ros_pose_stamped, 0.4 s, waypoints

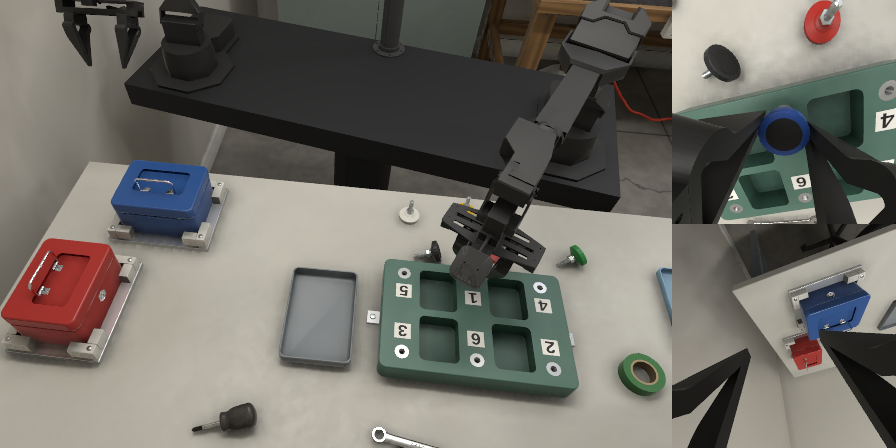R 396 -412 226, 52 13 -85, -15 99 5, 66. L 526 322 79, -4 0 -100, 29 96 -1, 37. Camera 1025 224 748, -60 -18 -78, -31 95 2
right_pose: {position: {x: 0.3965, y: -0.4122, z: 0.2264}, orientation: {x: -0.066, y: 0.959, z: 0.047, w: 0.273}}
right_gripper: {position: 0.0660}
left_pose: {position: {x: 0.5258, y: 0.3218, z: 0.0788}, orientation: {x: -0.147, y: -0.989, z: 0.004, w: 0.021}}
left_gripper: {position: 0.0367}

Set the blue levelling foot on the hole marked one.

right_pose: {position: {x: 0.3960, y: -0.4121, z: 0.2259}, orientation: {x: -0.067, y: 0.959, z: 0.048, w: 0.270}}
left_pose: {position: {x: 0.5259, y: 0.3220, z: 0.0789}, orientation: {x: -0.166, y: -0.986, z: 0.003, w: 0.026}}
left_gripper: {position: 0.0261}
